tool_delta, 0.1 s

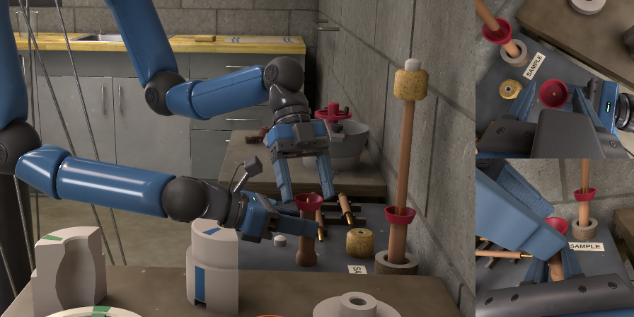R 125 411 1017, 94 27 19, 20 0 -98, 25. L 125 353 1020, 17 82 -55, -96 1 -29, 66. Base. Camera 1244, 0 28 96, 100 -1 0

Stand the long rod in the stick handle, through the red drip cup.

R497500500500500500475 L492495483500499500460 B500500500
